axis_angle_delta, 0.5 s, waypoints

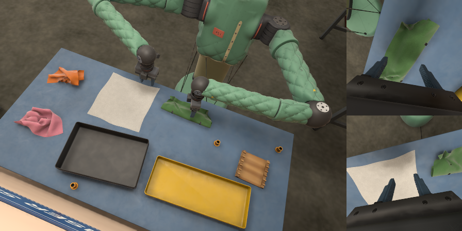R 574 -310 116, 0 0 -100, 0 100 0, 50. L 603 -32 74, 0 1 -100, 97 24 0, 86. Base. Camera 1199 -26 1089, -45 -8 -89, -35 93 9

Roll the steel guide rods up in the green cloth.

right position: 0.9 -2.4 0.6; rotation: 0.12 0.10 0.99 0.5
left position: 1.4 -1.7 -0.2; rotation: 0.00 -0.02 -1.00 14.9
base: 0.0 0.0 0.0
